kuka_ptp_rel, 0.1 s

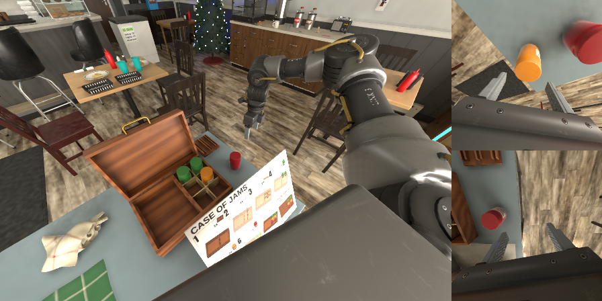R joints 106 42 -121 86 -71 13 -76, 568 -388 180, 0 0 -100, 49 -87 0, 79. L joints 90 67 -125 35 -53 17 -48, 439 847 118, 14 26 -96, -88 47 0, 81. Torso joints 780. Base. Head -26 49. Camera 121 -34 673, 59 -29 -75, -43 -90 0

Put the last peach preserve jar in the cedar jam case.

R: PTP_REL {A1 -0.02, A2 -0.01, A3 -0.01, A4 -0.06, A5 0.01, A6 0.02, A7 -0.05}
L: PTP_REL {A1 -1.70, A2 -0.45, A3 0.25, A4 -0.72, A5 1.19, A6 0.66, A7 0.62}
